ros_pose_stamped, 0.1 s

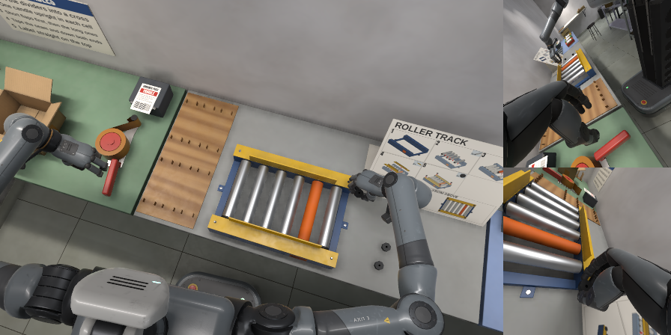R 535 -437 96, 0 0 -100, 54 84 0, 20, tips 17 28 123, 25 64 125, 6 64 124, -13 41 58. L 400 382 210, 1 1 -100, 0 100 1, 43, tips 17 -17 124, 26 -76 125, 6 -76 125, -13 -40 66. Base. Camera 121 -177 1221, 35 8 -93, 21 -98 -1
right_pose: {position: {x: 0.5346, y: -0.4365, z: 0.0958}, orientation: {x: -0.281, y: -0.960, z: 0.000, w: 0.001}}
right_gripper: {position: 0.0197}
right_thumb: {thumb_x: 0.0165, thumb_y: 0.0278, thumb_z: 0.1233}
right_index: {index_x: 0.0251, index_y: 0.0641, index_z: 0.1246}
right_middle: {middle_x: 0.0056, middle_y: 0.0639, middle_z: 0.1243}
right_ring: {ring_x: -0.0134, ring_y: 0.0415, ring_z: 0.0577}
left_pose: {position: {x: 0.4000, y: 0.3819, z: 0.2101}, orientation: {x: 0.002, y: 1.000, z: 0.003, w: 0.003}}
left_gripper: {position: 0.0430}
left_thumb: {thumb_x: 0.0168, thumb_y: -0.0169, thumb_z: 0.1235}
left_index: {index_x: 0.0262, index_y: -0.0764, index_z: 0.1246}
left_middle: {middle_x: 0.0056, middle_y: -0.0763, middle_z: 0.1248}
left_ring: {ring_x: -0.0131, ring_y: -0.0404, ring_z: 0.0663}
base: {forward: 0.0000, left: 0.0000, turn_left: 0.000}

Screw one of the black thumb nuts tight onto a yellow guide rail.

right_pose: {position: {x: 0.5694, y: -0.4169, z: 0.1036}, orientation: {x: -0.201, y: -0.980, z: 0.005, w: 0.000}}
right_gripper: {position: 0.0044}
right_thumb: {thumb_x: 0.0175, thumb_y: 0.0398, thumb_z: 0.1203}
right_index: {index_x: 0.0251, index_y: 0.0581, index_z: 0.1226}
right_middle: {middle_x: 0.0056, middle_y: 0.0579, middle_z: 0.1223}
right_ring: {ring_x: -0.0134, ring_y: 0.0423, ring_z: 0.0562}
left_pose: {position: {x: 0.3998, y: 0.3818, z: 0.2102}, orientation: {x: 0.002, y: 1.000, z: 0.002, w: 0.003}}
left_gripper: {position: 0.0429}
left_index: {index_x: 0.0261, index_y: -0.0762, index_z: 0.1246}
left_ring: {ring_x: -0.0133, ring_y: -0.0403, ring_z: 0.0661}
